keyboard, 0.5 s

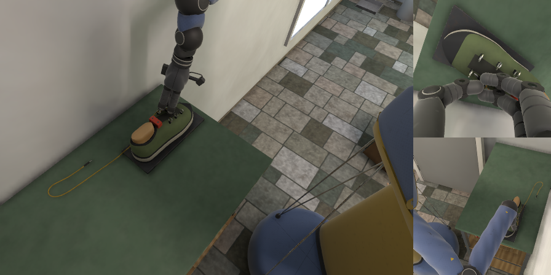R -98 690 564, -28 95 -17, -15 -22 -96, 0, tips 0 -9 159, 15 6 160, -15 3 159. Base. Camera 792, 4 84 54, 100 -5 0

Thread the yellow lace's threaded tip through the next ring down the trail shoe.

> d5 r1 w5 i6 e2 l6
